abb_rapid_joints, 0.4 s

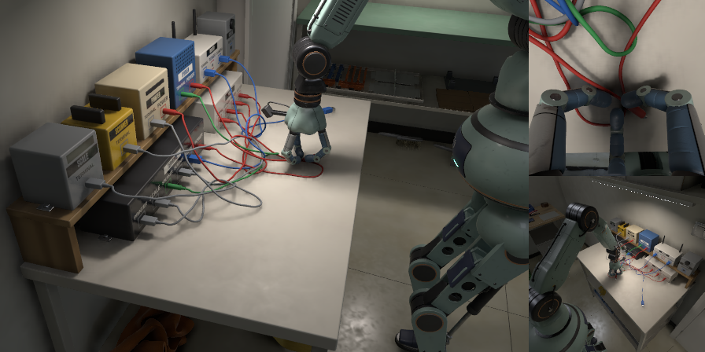R joints -17 43 106 -4 26 142, 453 143 8, -1 0 -100, -53 -85 1, 14, tips 0 -16 131, 13 7 131, -12 7 130. Torso joints 307. Base. Camera 332 1087 565, 18 -82 -54, -97 -24 4
MoveAbsJ [-16.9,43.3,105.8,-3.6,26.1,141.7], vmax, fine, tool0;
g_MoveTo 14.0;
Set_thumb [0.0,-15.9,131.1];
Set_index [12.8,7.3,130.7];
Set_middle [-12.4,7.3,130.4];
Set_torso [307.0];
Set_base [0.0,0.0,0.0];

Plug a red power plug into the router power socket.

MoveAbsJ [-16.7,45.0,105.3,-3.9,24.7,141.9], vmax, fine, tool0;
g_MoveTo 20.4;
Set_thumb [0.0,-17.8,132.1];
Set_index [16.0,8.6,132.4];
Set_middle [-15.5,9.1,132.5];
